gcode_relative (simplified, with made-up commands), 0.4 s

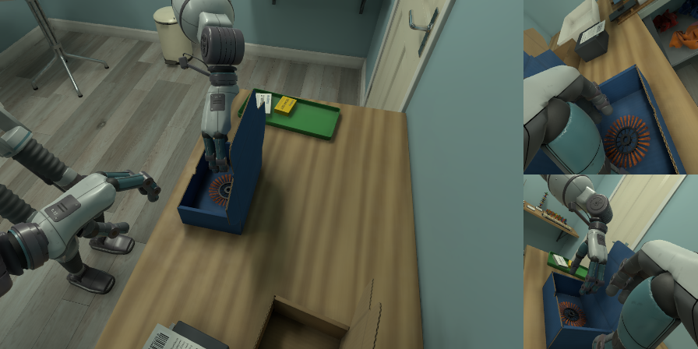R 610 -209 1018, 23 45 -86, 40 76 51, 59, tips 21 18 153, 30 98 154, 6 98 155. L 689 57 918, 6 0 -100, -18 98 -1, 84, tips 21 -7 153, 30 -112 155, 6 -109 154. Base. Camera 915 -472 1529, -14 61 -78, 97 22 0

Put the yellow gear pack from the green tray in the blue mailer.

T1 G91 G1 X0.0 Y0.0 Z0.0 A0.0 B0.0 C0.0 S59.4
T2 G91 G1 X-10.0 Y104.2 Z4.4 A-0.2 B0.3 C1.5 S73.1
T2 M100 (thumb) 0.0 -0.7 0.0
T2 M100 (index) -0.1 2.8 -0.1
T2 M100 (middle) 0.0 0.7 -0.2
